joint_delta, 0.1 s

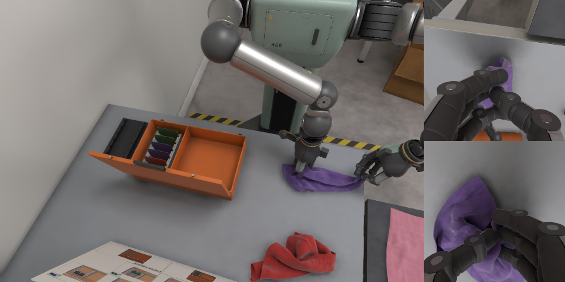R joints 112 -7 -111 92 -65 20 24, 453 106 35, 0 1 -100, -97 25 0, 0, tips 0 -5 141, 23 7 144, 0 12 146, -23 7 145. L joints 123 69 -123 116 -65 25 -37, 465 284 81, 2 -40 -91, 100 6 0, 0, tips 0 4 144, 23 5 144, 0 -10 149, -23 4 144. Torso joints 591. Base. Camera 959 26 896, -51 -23 -83, -29 95 -9

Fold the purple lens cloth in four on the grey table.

R519509512507489518488500t500505498i500499500m500494498r500498499 L509491507503485504508500t500489494i500500500m500515494r500499500 B500500500
